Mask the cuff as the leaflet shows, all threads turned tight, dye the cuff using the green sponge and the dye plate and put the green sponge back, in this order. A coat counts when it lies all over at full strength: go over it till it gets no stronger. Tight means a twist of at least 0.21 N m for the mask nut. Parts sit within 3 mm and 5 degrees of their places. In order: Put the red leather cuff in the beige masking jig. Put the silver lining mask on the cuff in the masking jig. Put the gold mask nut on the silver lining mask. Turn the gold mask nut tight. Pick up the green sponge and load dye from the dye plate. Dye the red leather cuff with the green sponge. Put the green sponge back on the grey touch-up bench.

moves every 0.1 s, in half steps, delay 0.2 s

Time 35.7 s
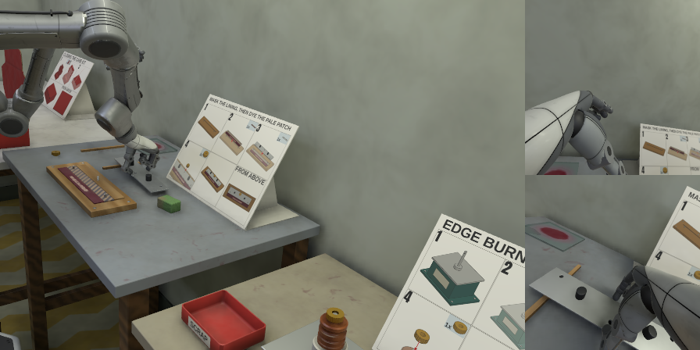C520 R418631607488598516579500561030t514516625i517577624m507549567r489547560e416519523 L397551640572556459438526426104t509510633i525388635m507387635r489387631e302608642

R498486499t503528493
Rt503528493
Rt503528493
Rt503528493
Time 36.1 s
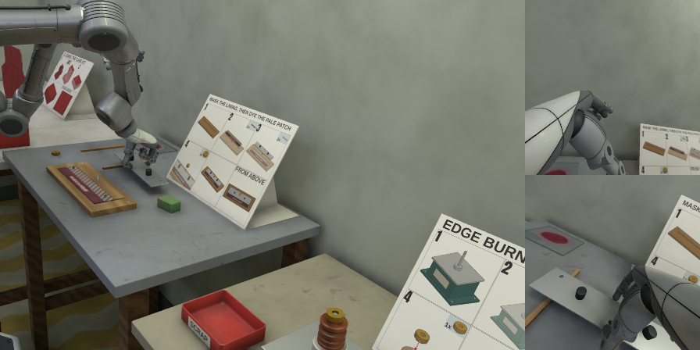C520 R418628607488598516579500561030t514516625i517577624m507549567r489547560e416517522 L397551640572556459438526426104t509510633i525388635m507387635r489387631e302608642

R497496497t503528493
Rt503528493
R496496499500502500500t503528493
R497494497500508500500t503528493
R494490493500518500500t503528493
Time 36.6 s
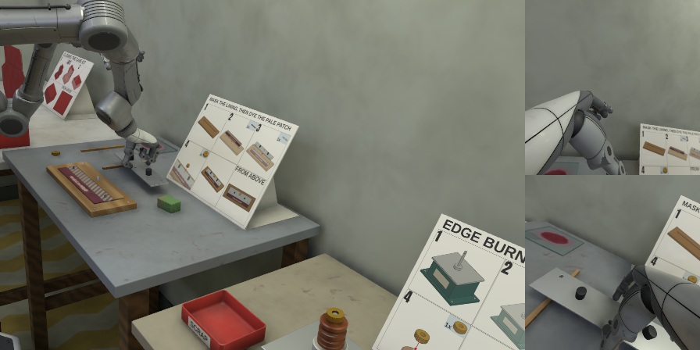C520 R418627607488598516579500561030t514516625i517577624m507549567r489547560e416517522 L397551640572556459438526426104t509510633i525388635m507387635r489387631e302608642

R491486490500528500500t503528493e496498509
R487486488500536500500t503528493
R486486488500538500500t503528493
R484488485500540500500t503528493
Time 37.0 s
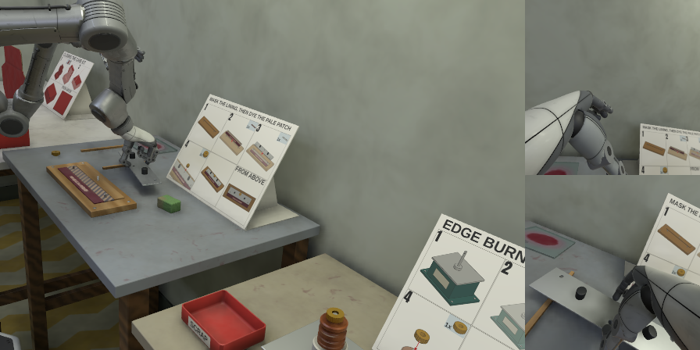C520 R417625605491598519589500545030t514516625i517577624m507549567r489547560e416516523 L397551640572556459438526426104t509510633i525388635m507387635r489387631e302608642

R484490485500540500500t503528493
R483490482497540501500t503528493
R483490484497540501500t503528493
R484492485500540500500t503528493
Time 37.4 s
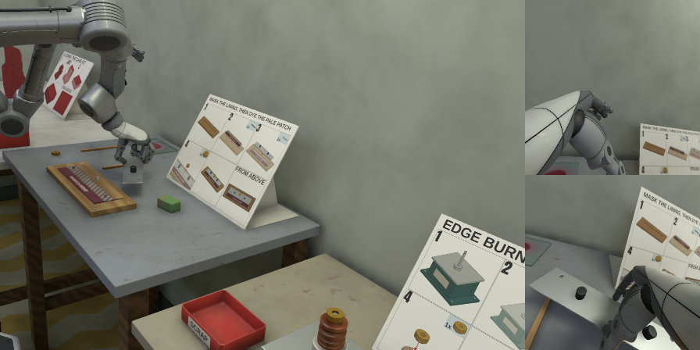C520 R414623602496598521598500518030t514516625i517577624m507549567r489547560e415518526 L397551640572556459438526426104t509510633i525388635m507387635r489387631e302608642

R484494485500540500500t502528493
R483492484500540500500t502528493
R483492482499540502500t502528493
R483492482499540502500t502528493
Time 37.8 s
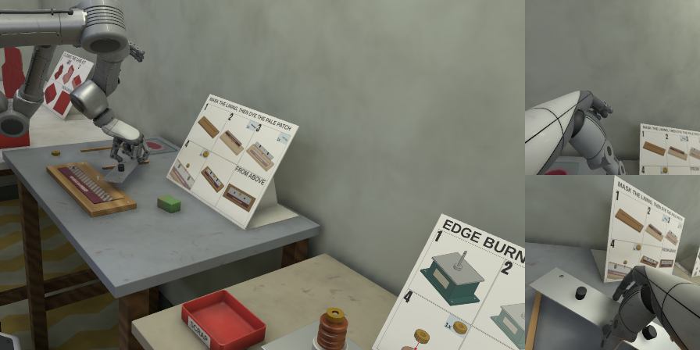C520 R411622600502598521599501489030t514516625i517577624m507549567r489547560e414519530 L397551640572556459438526426104t509510633i525388635m507387635r489387631e302608642

R484494485499540502500t502528493
R484494485498540499500t502528493
R483494482498538499500t502528493
R483494482499538502500t502528493
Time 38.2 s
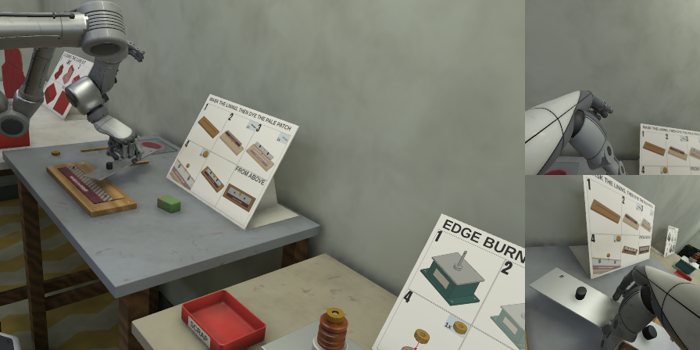C520 R409621596507598520592501461030t514516625i517577624m507549567r489547560e412522534 L397551640572556459438526426104t509510633i525388635m507387635r489387631e302608642

R485494483499540502500t502528493
R484496485500540500500t502528493
R484496485500540500500t502528493
R484496485499540502500t502528493
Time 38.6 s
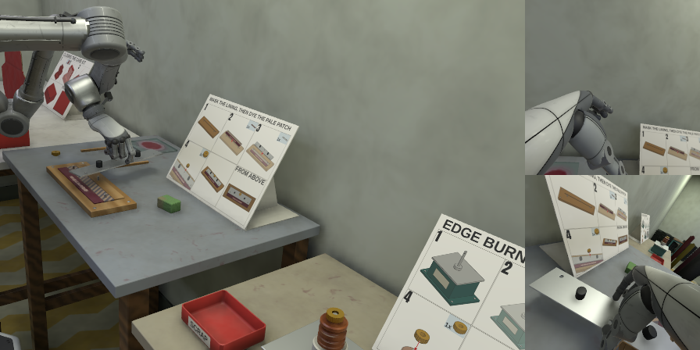C520 R406620593511598518580502440030t514516625i517577624m507549567r489547560e411524536 L397551640572556459438526426104t509510633i525388635m507387635r489387631e302608642

R483496482499540502500t502528493
R483496482500538500500t502528493
R485496483500538500500t502528493
R485496483500540500500t502528493
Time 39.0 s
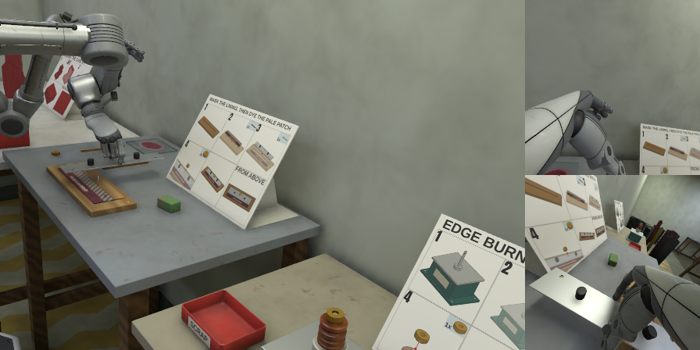C520 R403620590516598513557502418030t514516625i517577624m507549567r489547560e410529539 L397551640572556459438526426104t509510633i525388635m507387635r489387631e302608642

R485498483501540503500t502528493
R484498485501538503500t502528493e498502506
R485498483499538502500t502528493e496490511
R486496486500540500500t502528493
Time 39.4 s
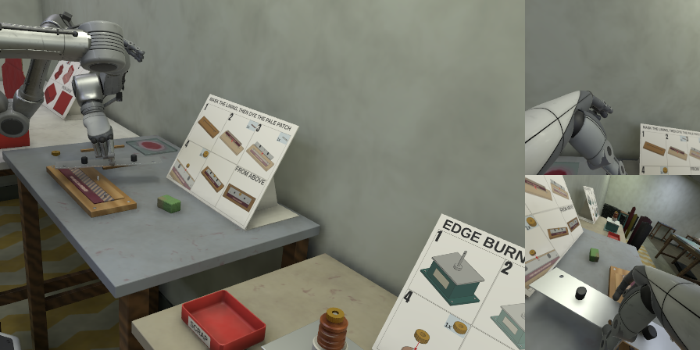C520 R400620587518598509532503405030t514516625i517577624m507549567r489547560e410531539 L397551640572556459438526426104t509510633i525388635m507387635r489387631e302608642

R484496485500540500500t502528493
R485500483500540500500t502528493
R487500484501538503500t502528493
R487502484501538503500t502528493
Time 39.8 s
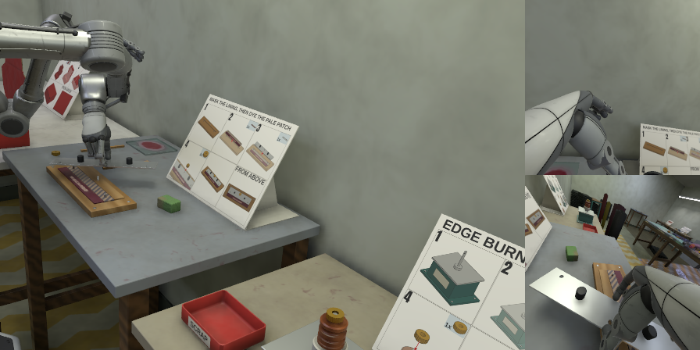C520 R398619584520598504507503400030t514516625i517577624m507549567r489547560e410532540 L397551640572555459438526426104t509510633i525388635m507387635r489387631e302608642

R487500484500540500500t502528493
R485502483500540500500t502528493
R487502484502540501500t502528493
R487504484501538503500t502528493
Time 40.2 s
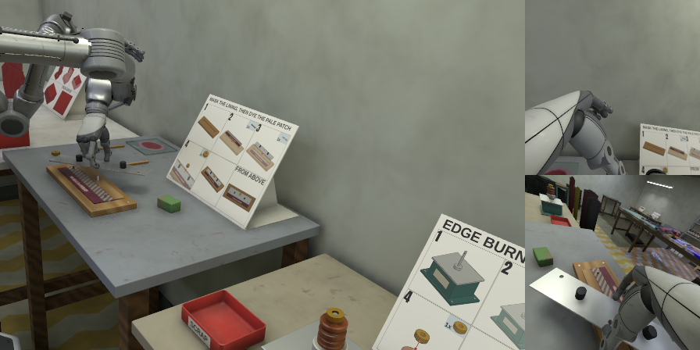C520 R395620581520598498475503403030t514516625i517577624m507549567r489547560e412537536 L397551640572555459438526426104t509510633i525388635m507387635r489387631e302608642

R487506484499538502500t501528493
R488508487500540500500t501528493
R488508487502540501500t501528493
R490510487501538503500t501528493
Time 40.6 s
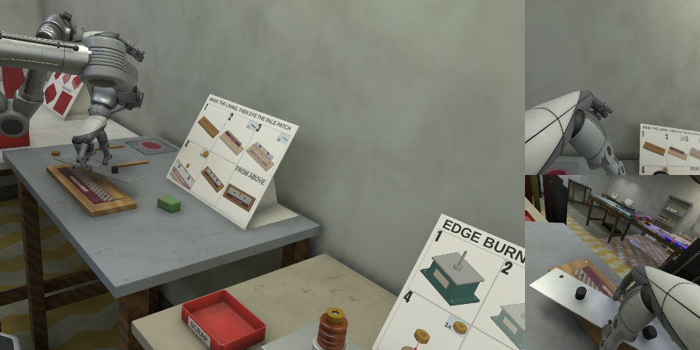C520 R393622578518598493452503412030t514516625i517577624m507549567r489547560e413540533 L397551640572556459438526426104t509510633i525388635m507387635r489387631e302608642

R492510488501534503500t501528493
R495510491500528500500t501528493
R495506496500520500500t501528493
R495504496500514500500t501528493
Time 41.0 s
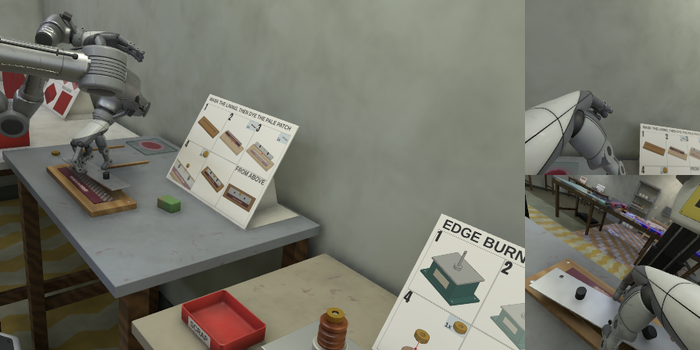C520 R391624576515598489429503429030t514516625i517577624m507549567r489547560e415544526 L397551640572556459438526426104t509510633i525388635m507387635r489387631e302608642

R497500497502508501500t501528493
R499500497502504501500t501528493
R498498499t501528493
Rt501528493
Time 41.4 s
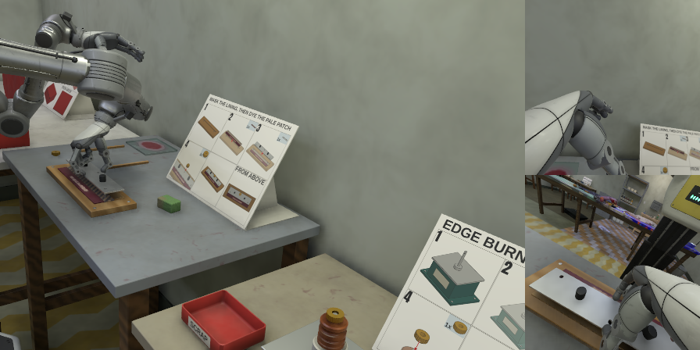C520 R391625575514598488424503435030t514516625i517577624m507549567r489547560e415546525 L397551640572556459438526426104t509510633i525388635m507387635r489387631e302608642

Rt501528493
Rt501528493
Rt501528493
Rt501528493
Rt501528493
R496502499t501528493
R496504499499500497500t501528493
R496506499t501528493
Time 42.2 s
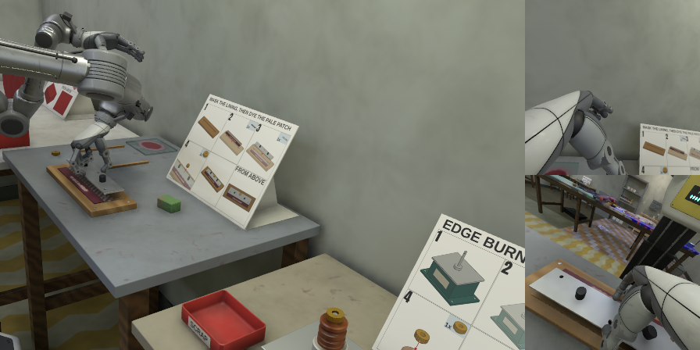C520 R391625575514598488424503435030t514516625i517577624m507549567r489547560e415546525 L397551640572556459438526426104t509510633i525388635m507387635r489387631e302608642

R498504499t501528493
R498506499t501528493
R498506499t501528493
R499506497t501528493
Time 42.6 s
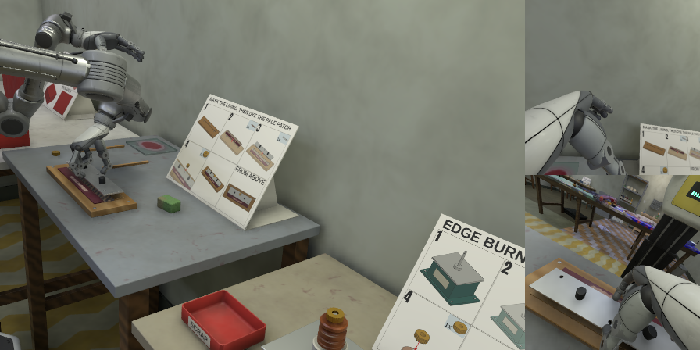C520 R390627575515598487424503435030t514516625i517577624m507549567r489547560e415547525 L397551640572556459438526426104t509510633i525388635m507387635r489387631e302608642

R501504498t501528493
R498502499t501528493
R497502501t501528493
R496502500t501528493
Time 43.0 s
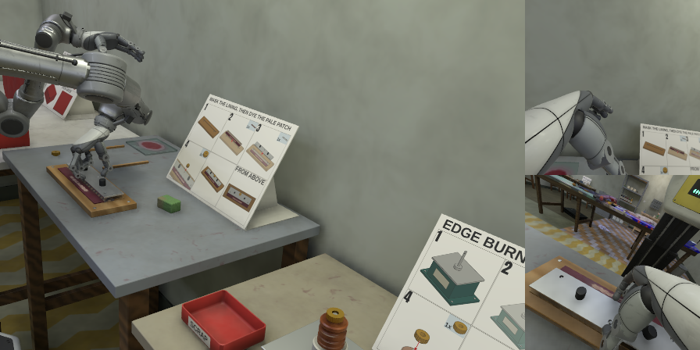C520 R391629575515598487424503435030t514516625i517577624m507549567r489547560e414548526 L397551640572556459438526426104t509510633i525388635m507387635r489387631e302608642

R497500497t501528493
R498500495t500528493
R500500496t500528493
R499502497t500528493
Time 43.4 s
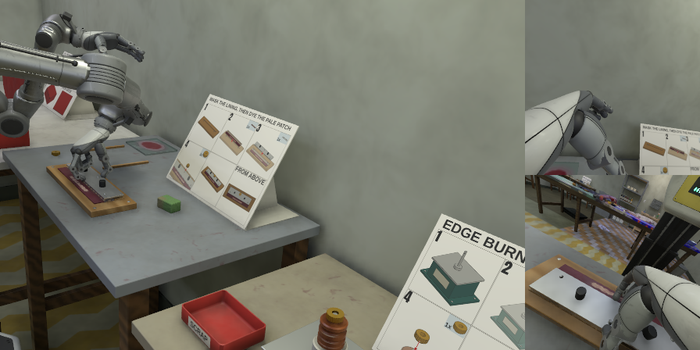C520 R390629576515598487424503435030t514516625i517577624m507549567r489547560e414548526 L397551640572556459438526426104t509510633i525388635m507387635r489387631e302608642

Rt500528493
R498500499t500528493
Rt500528493
Rt500528493
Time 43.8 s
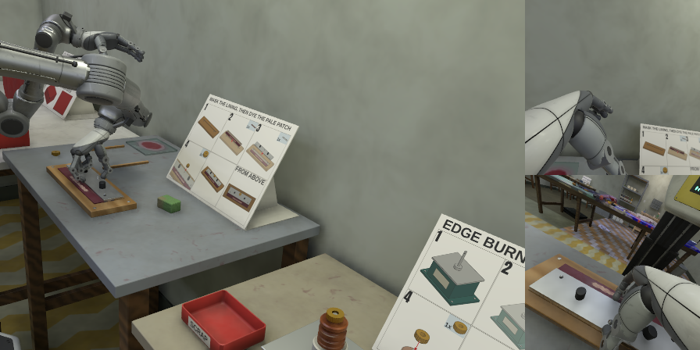C520 R390630575515598487424503435030t514516625i517577624m507549567r489547560e414549526 L397551640572556459438526426104t509510633i525388635m507387635r489387631e302608642

Rt500528493
Rt500528493
Rt500528493
Rt500528493
Rt500528493
R498498499t500520496i504480492
Rt500507499i501493498
Rt500500501i500501500
Rt500499501
Ri500502500
Rt500498502
Rt499494503i500503500
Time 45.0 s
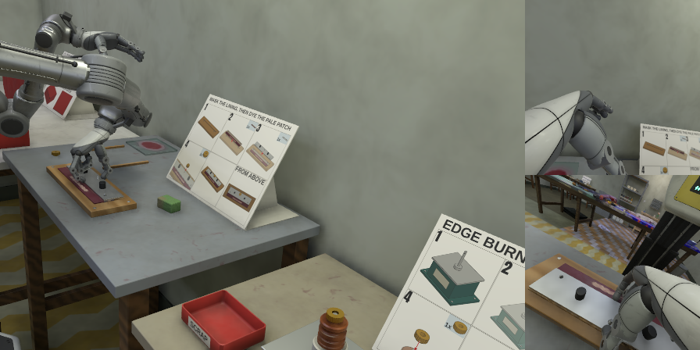C520 R390630575515598487424503435031t514516626i517577624m507549567r489547560e414549526 L397551640572555459438526426104t509510633i525388635m507387635r489387631e302608642

Rt499496503i499503500
Rt499494502
Rt499497501
Rt499496500
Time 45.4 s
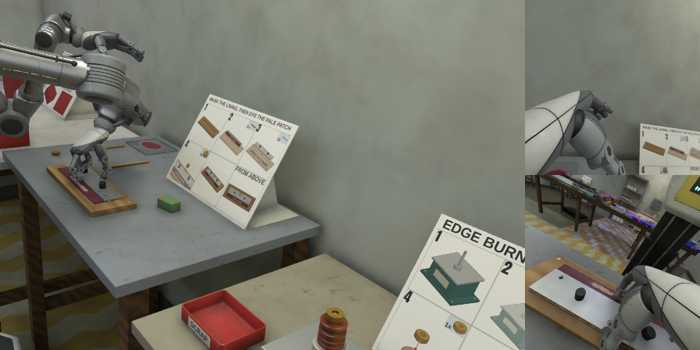C520 R390630575515598488424503435036t513512629i517581624m507549567r489547560e414549526 L397551640572555459438526426104t509510633i525388635m507387635r489387631e302608642

R499496497t500497502i500505502m500499504r500499503
R499494497t500499500i500504502m500499506r500498505
R498492499t500500502i500507505m500499507r500497507
R498492499t500500503i500506506m500500506r500499506
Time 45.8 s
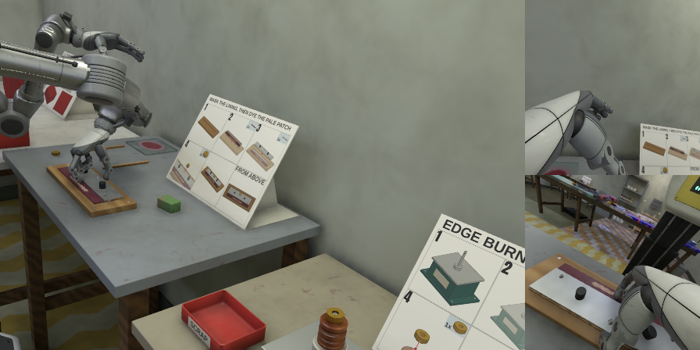C520 R391630575515598487424503435042t512507631i516584625m507548570r489546561e414548526 L397551640572556459438526426104t509510633i525388635m507387635r489387631e302608642

R498492499t500500502m500500506r500499505
R499492497t500502500r500500504
R499492497t501503498m500500503
R499488497t501502497
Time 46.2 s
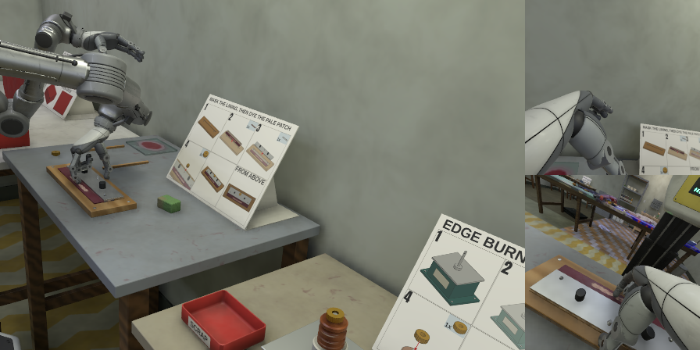C520 R390629576515598487424503435045t512508633i516591631m507547578r489544569e414548526 L397551640572555459438526426104t509510633i525388635m507387635r489387631e302608642

R498472499
R498456499
R498454499
R499460497
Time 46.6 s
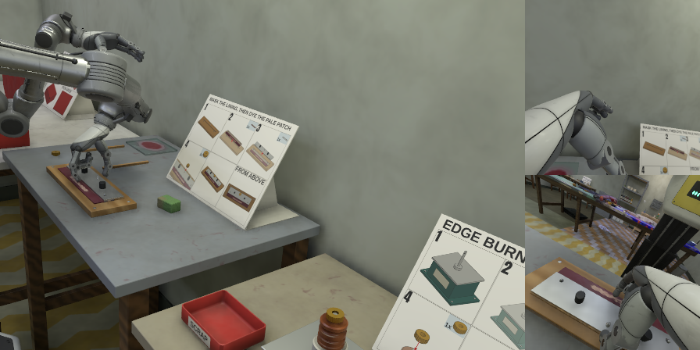C520 R391626575515598488424503435042t512511630i516591632m507547580r489544571e415546525 L397551640572556459438526426104t509510633i525388635m507387635r489387631e302608642

R499470497
R498478499
R498488499
R498494499
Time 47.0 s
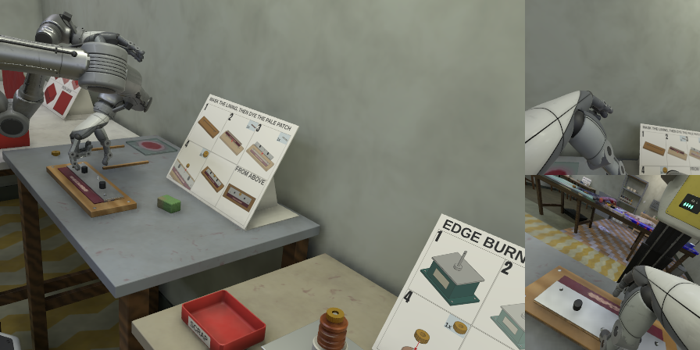C520 R391618575515598488424503435042t512511630i516591632m507547580r489544571e416541524 L397551640572555459438526426104t509510633i525388635m507387635r489387631e302608642

R499496497
hold
hold
hold
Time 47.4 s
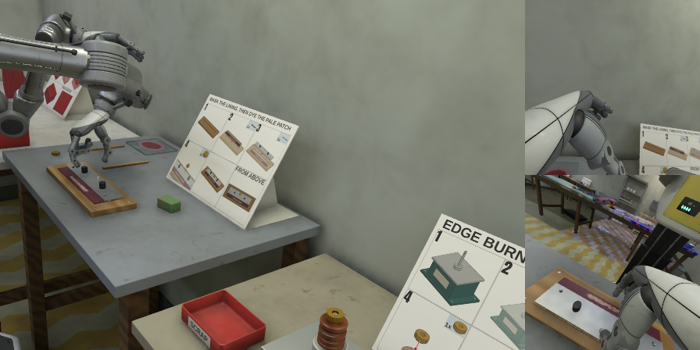C520 R390616575515598487424503435042t512511630i516591632m507547580r489544571e416540524 L397551640572556459438526426104t509510633i525388635m507387635r489387631e302608642

Ri500501501m500500501
Rt499496503i502506503m499501513
Rt498490504i505514504m498511534
Rt497484503i506518502m499541549
Rt498485501i506510501m501556540
Ri505505500m502546518
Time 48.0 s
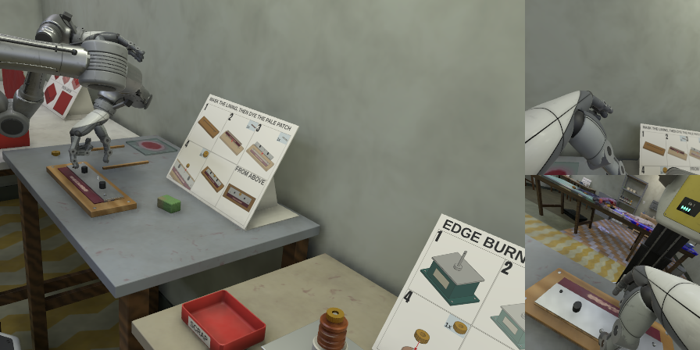C520 R391616575515598487424503435051t511506633i518599635m506548596r489544571e416540524 L397551640572556459438526426104t509510633i525388635m507387635r489387631e302608642

Rt499496499i503502500m502528503
Rm500513499
Rm500507500
R493500506500506500500t501505500i500498500m500496500
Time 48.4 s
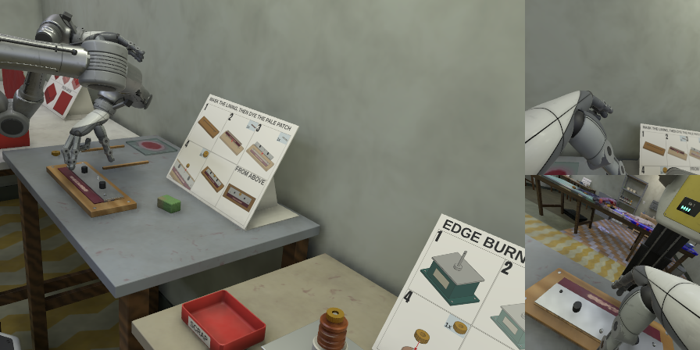C520 R391616575515598487424503435102t509491633i525611635m507608635r489544571e416540524 L397551640572556459438526426104t509510633i525388635m507387635r489387631e302608642

R485502516502514501500t501504501i500496500m500499500
R474504528504524500500t500511502i500495501m500495500r500500499
R465504540504532500500t500502500i500499500m500499500r500500501
R460504546504538500500t501503500i500497500m500495500
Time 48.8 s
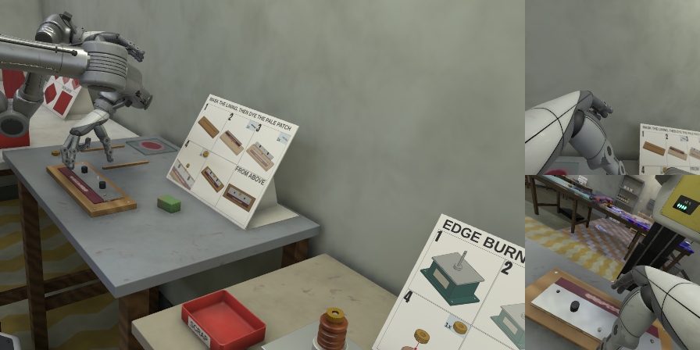C520 R389617578514598487420503440097t509495634i525608635m507609635r489544571e415542525 L397551640572556459438526426104t509510633i525388635m507387635r489387631e302608642

R459506548506540500500t500501499i500496500m500495500r500500501
R456506549506540500500t501504500i500493500m500492500
R457506547506538500500t501504500i500496500m500495500
R457504547506540500500t501505500i500494500m500495500
